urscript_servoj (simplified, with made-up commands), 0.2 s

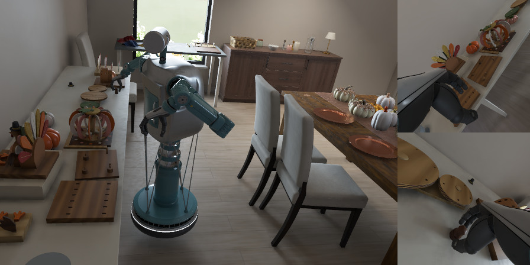R joints 97 122 -125 65 130 -22 -30, 100 -805 34, 0 0 -100, 64 -77 0, 38, tips 15 21 124, 24 73 125, 6 74 125. L joints 145 114 -100 119 106 -93 -22, 319 457 282, 0 0 -100, -82 57 0, 52, tips 15 -13 124, 24 -80 126, 7 -80 126. Torso joints 263. Base. Camera 829 1598 907, -49 -76 -43, -86 50 11
right: servoj([1.6866, 2.1327, -2.1833, 1.1390, 2.2726, -0.3879, -0.5228])
right: rq_move(155)
right: set_thumb([0.015, 0.021, 0.124])
right: set_index([0.024, 0.073, 0.125])
right: set_middle([0.006, 0.074, 0.125])
left: servoj([2.5297, 1.9825, -1.7437, 2.0789, 1.8576, -1.6145, -0.3782])
left: rq_move(116)
left: set_thumb([0.015, -0.013, 0.124])
left: set_index([0.024, -0.080, 0.126])
left: set_middle([0.007, -0.080, 0.126])
set_torso([0.263])
set_base([0.000, 0.000, 0.0000])

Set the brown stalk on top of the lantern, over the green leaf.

right: servoj([1.7683, 2.1220, -2.2567, 1.1038, 2.2711, -0.3733, -0.5501])
left: rq_move(115)
